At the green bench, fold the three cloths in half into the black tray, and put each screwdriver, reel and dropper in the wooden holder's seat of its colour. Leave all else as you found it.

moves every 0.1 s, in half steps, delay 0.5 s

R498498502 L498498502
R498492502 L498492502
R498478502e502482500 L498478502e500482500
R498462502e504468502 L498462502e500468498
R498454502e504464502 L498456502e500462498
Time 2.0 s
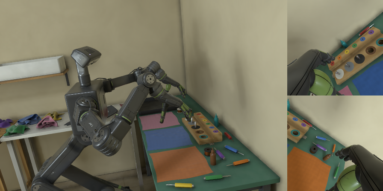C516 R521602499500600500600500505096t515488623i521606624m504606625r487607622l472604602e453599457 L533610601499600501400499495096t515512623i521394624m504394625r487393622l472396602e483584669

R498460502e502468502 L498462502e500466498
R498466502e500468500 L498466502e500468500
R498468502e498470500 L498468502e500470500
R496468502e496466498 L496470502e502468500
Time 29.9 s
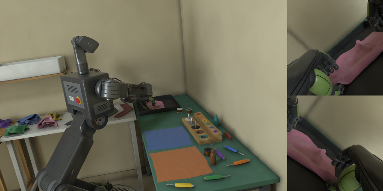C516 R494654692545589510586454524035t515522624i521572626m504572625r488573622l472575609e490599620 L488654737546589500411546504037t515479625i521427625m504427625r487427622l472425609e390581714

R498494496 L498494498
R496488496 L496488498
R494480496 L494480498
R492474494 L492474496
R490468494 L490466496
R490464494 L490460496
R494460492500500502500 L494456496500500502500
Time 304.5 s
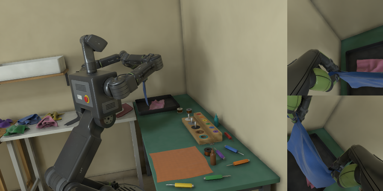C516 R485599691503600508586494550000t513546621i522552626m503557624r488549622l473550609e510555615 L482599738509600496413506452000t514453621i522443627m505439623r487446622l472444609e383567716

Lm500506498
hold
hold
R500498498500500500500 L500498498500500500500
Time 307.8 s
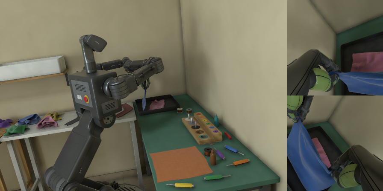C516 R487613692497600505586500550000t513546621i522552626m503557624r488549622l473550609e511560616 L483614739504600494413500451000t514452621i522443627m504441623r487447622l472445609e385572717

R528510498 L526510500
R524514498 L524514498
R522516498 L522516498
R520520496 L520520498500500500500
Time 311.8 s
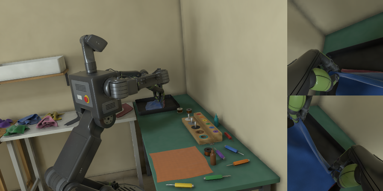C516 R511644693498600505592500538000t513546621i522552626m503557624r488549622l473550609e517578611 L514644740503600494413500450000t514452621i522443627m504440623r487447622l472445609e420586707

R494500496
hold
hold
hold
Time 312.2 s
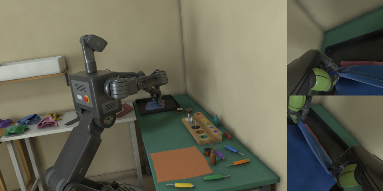C516 R505647693498600505592500538000t513546621i522552626m503557624r488549622l473550609e515580613 L508647740503600494413500450000t514452621i522443627m504440623r487447622l472445609e413587710

hold
R492502498500502500500 L492500498
R486508498 L488502498
R484510498502502500500 L488504498
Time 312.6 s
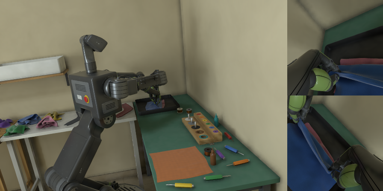C516 R503647693498600505592500538000t513546621i522552626m503557624r488549622l473550609e514581614 L506647740503600494413500450000t514452621i522443627m504440623r487447622l472445609e411587711

R486508498502502500500 L488504498
R486506498500502500500 L488504496502500500500
R486506498500502500500 L490502496
R486506498500502500500e492518504 L490502498
R488506498500502500500e490524506 L490502498
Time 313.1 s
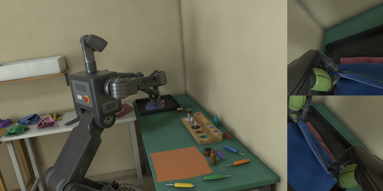C516 R502648693498600504593500538000t513546621i522552626m503557624r488549622l473550609e513581615 L505648740503600494413500450000t514452621i522443627m504440623r487447622l472445609e410587711

R488506498500502500500e492524502 L490502496
R488504498e492516504 L492500496
Re494510504
L498498498
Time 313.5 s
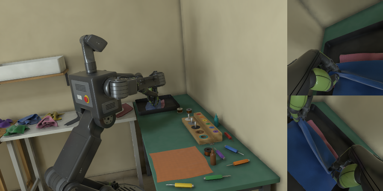C516 R498651693498600505593500536000t513546621i522552626m503557624r488549622l473550609e511583617 L503649740503600495413500450000t514452621i522443627m504440623r487447622l472445609e407588712

R500498496
hold
hold
hold
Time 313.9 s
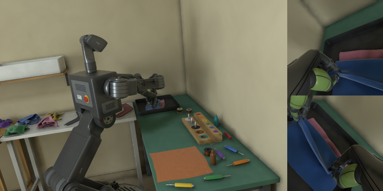C516 R496652694498600505594500535000t513546621i522552626m503557624r488549622l473550609e510587617 L501650740503600495413500450000t514452621i522443627m504440623r487447622l472445609e405588713

L500496496
R500498496
L502496496
hold
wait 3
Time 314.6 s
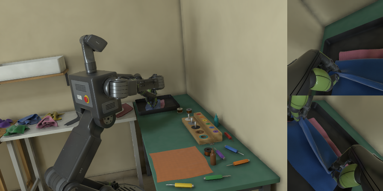C516 R496652694498600505594500535000t513546621i522552626m503557624r488549622l473550609e510588617 L501650740503600494413500450000t514452621i522443627m504440623r487447622l472445609e405588713

R498498496t507526485i497478489m501495497r499503500l499503501 L496496496t506475486i497523490m500503499r500497500l500497500
R496498494t504502498i499499498m501509501r499512501l498513503e500514496 L494496494t503499498i499504497m500491501r500490501l498487502
R494498494t502473504i500525501m500523502r499530502l498529502e500520494 L494496494t501529504i499480500m500483502r500473501l499475501
R494498496t503461504i499531500m500526502r499530500l500529500e498518496 L494498496t501540504i499475500m500478502r500471499l500475500
R494496496t502463502i499526499m500518500r501520498l501520498 L494498494t500537502i499476499m500483500
R494496496t500482499i499514498r501510498l502510498 L496498494t500517500i499487499m500491500l502491498
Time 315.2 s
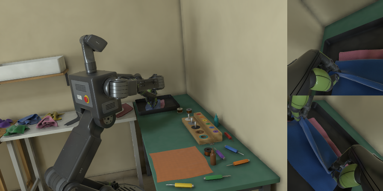C516 R496652693498600505594500535000t513546621i522552626m503557624r488549622l473550609e510588617 L501650739503600494413500450000t514452621i522443627m504440623r487447622l472445609e405588713

R494498496t500495499r501506499l502505498 L496498494t500505499i499495499r500498500
R494498496m500501500l501505498 L494496494
R494496496 L494496494l500499500
R494494494l500503499 L494494494
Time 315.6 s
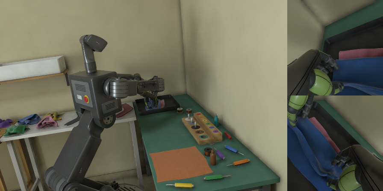C516 R495652693498600505594500535048t515517625i521578627m504582626r486579623l471580612e510591616 L499650739503600495413500450046t515482625i522422627m504421626r487419622l471418611e404588713

R494492494 L494492494
R496492496 L496492494
R496494496 L498492496
R498494496 L498492496
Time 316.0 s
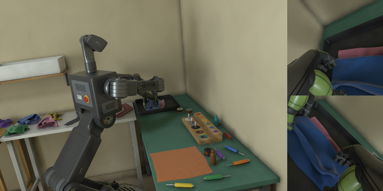C516 R493652692498600505594500535065t515507624i521587625m504586625r488586622l473585610e509591617 L498650738503600495413500450062t515492624i521415625m504415625r487414622l473412609e403588713

R500492498
R500490498 L500492498
R498482498 L500480498
R498470498 L500468498
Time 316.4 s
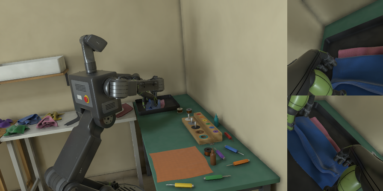C516 R492651692498600505594500535065t515507624i521587625m504586625r488587621l474585610e509591617 L497649738503600495413500450062t515492624i521415625m504415625r487414622l473412609e401587714

R500456496e504468504 L498454498
R502444496 L498442496
R500436496 L500434496
R498438496 L500436498
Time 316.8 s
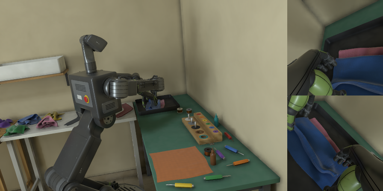C516 R492650692498600505594500535065t515507624i521587625m504586625r488587621l474585610e510590617 L497648738503600494413500450062t515492624i521415625m504415625r487414622l473412609e401587714

R500460498 L500458498
R500484498
hold
hold
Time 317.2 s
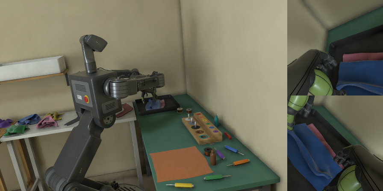C516 R492640692498600505594500535065t515507624i521587625m504586625r488587621l474585610e511584617 L497637737503600495413500450062t515492624i521415625m504415625r487414622l473412609e400583715

hold
R502502498500502500500t500508500i500494500m500494500r500494500l499500499
R502506498500504500500t500514500i500488500m500488500r500488500l499494499
R504510500500508500500i500488500m500488500r500488500
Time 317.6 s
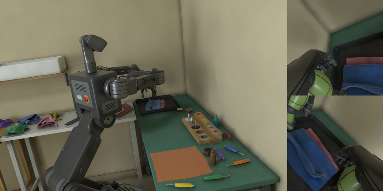C516 R492633692498600505594500535065t515507624i521587625m504586625r488587621l474585610e511579617 L497630738503600495413500450062t515492624i521415625m504415625r487414622l473412609e399579715

R506516502498510500500t500511500i500488500m500488500r500488500l499496498
R508522504498512500500t500503500i500498500m500499500r500495500l499494499
R510524504498514500500t501516496i500492498m500496498r500496500l500493500
R510522504498514500500t500502500i500497500m500497500l500495500
R508524504498512500500t500503500i500497500m500498500l500497500
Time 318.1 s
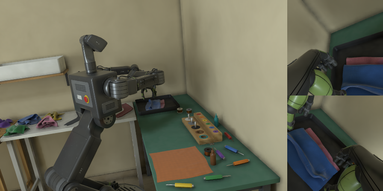C516 R492634692498600505594500533046t515517624i521578625m504578625r488578622l473580611e510580618 L497631738503600494413500450062t515492624i521415625m504415625r487414622l473412609e400579715

R506524502500510500500t501515496i500491498m500494499
R504522502500510500500t500504500i500498500m500498500
R504524500498510500500t499493502i500503501m500501501
R504524498498508500500
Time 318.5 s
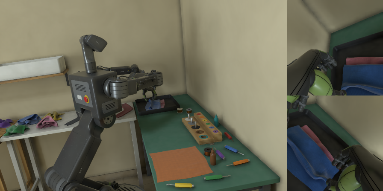C516 R494639693498600503597501525030t515526623i521570625m504572625r488570622l472574609e508582620 L497631738503600494413500450062t515492624i521415625m504415625r487414622l473412609e400579715

R504522498500506500500
R504518498500506500500
R506516498
R508514498500502500500
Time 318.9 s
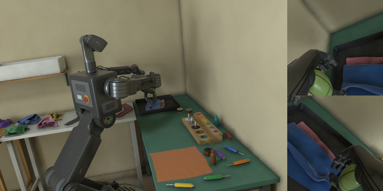C516 R496645694498600501599502515015t516536622i521564624m504566625r488569622l472571609e504586622 L497631738503600494413500450062t515492624i521415625m504415625r487414622l473412609e400579715

R510514498
R510512498
R512510498
R512508498
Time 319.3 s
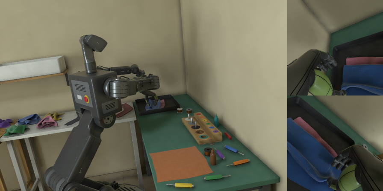C516 R496650695498600500599502510027t515526624i521568625m504569626r488569622l472571609e502588623 L497631738503600494413500450062t515492624i521415625m504415625r487414622l473412609e400579715

R510508498
R510506498
R508502498
R504500498
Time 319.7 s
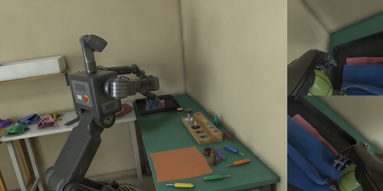C516 R498654695498600500600502510028t515526624i521568625m504569626r488569622l472571609e502590623 L497631738503600494413500450062t515492624i521415625m504415625r487414622l473412609e400579715

hold
R500498496
hold
hold
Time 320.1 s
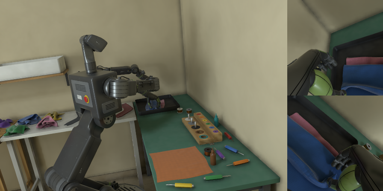C516 R501656695498600500600502510028t515526624i521568625m504569626r488569622l472571609e502591622 L497631738503600494413500450062t515492624i521415625m504415625r487414622l473412609e400579715

hold
R500498498
R500500498
hold
R500500498
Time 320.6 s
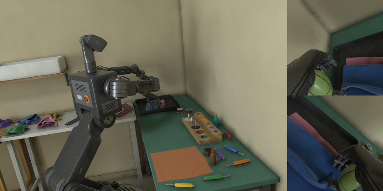C516 R501656695498600500600502509028t515526624i521568625m504569626r488569622l472571609e503591622 L497631738503600494413500450062t515492624i521415625m504415625r487414622l473412609e400579715

hold
R500500496
R500500496
hold
R500500498
hold
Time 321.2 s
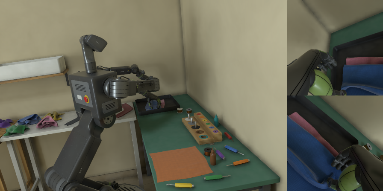C516 R501657695498600500600502509028t515526624i521568625m504569626r488569622l472571609e502591622 L497631738503600494413500450062t515492624i521415625m504415625r487414622l473412609e400579715

hold
hold
hold
hold
